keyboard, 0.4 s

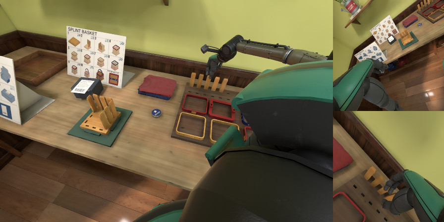R 251 404 653, 0 100 0, 1 0 100, 20, tips 15 29 124, 24 64 125, 6 64 125, -10 40 66, -21 39 60. L -561 78 -156, -1 100 -1, -9 -1 -100, 96, tips 15 12 123, 21 -106 124, 4 -106 125, -13 -107 122, -28 -104 102. Base. Head -44 45. Camera 565, 3 73 68, 100 -4 0

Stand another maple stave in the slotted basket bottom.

R> d87 f5 w26 e12 x1
